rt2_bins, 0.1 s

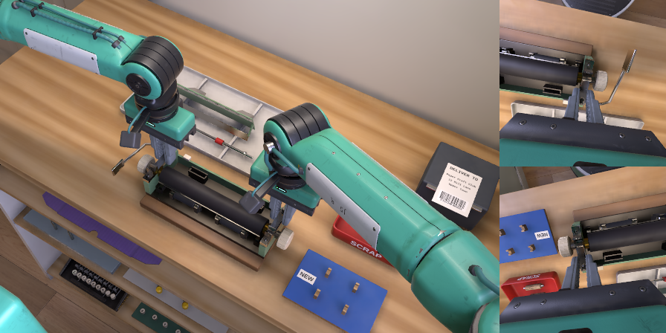R 521 -236 77, -1 0 -100, -1 100 0, 12. L 517 1 76, 0 0 -100, -1 100 0, 12. Base. Camera 102 -382 812, 52 27 -81, 51 -86 5

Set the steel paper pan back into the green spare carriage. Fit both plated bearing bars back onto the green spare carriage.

0 128 128 128 128 128 128 204 128 128 128 128 128 128 204 128 128 128
